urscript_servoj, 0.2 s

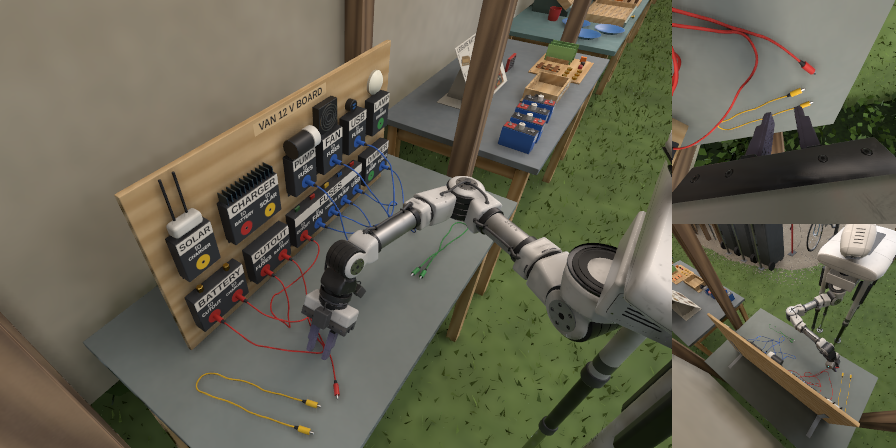R joints 33 89 -87 112 98 -65 -17, 658 289 115, -3 49 -87, -100 -7 -1, 29. Torso joints 664. Base. Camera 328 646 946, 45 -58 -68, -80 -60 -1
servoj([0.5763, 1.5565, -1.5215, 1.9554, 1.7122, -1.1265, -0.2941])
rq_move(187)
set_torso([0.664])
set_base([0.000, 0.000, 0.0000])

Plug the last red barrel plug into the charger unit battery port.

servoj([0.5515, 1.5172, -1.5159, 1.9120, 1.8154, -1.2093, -0.5994])
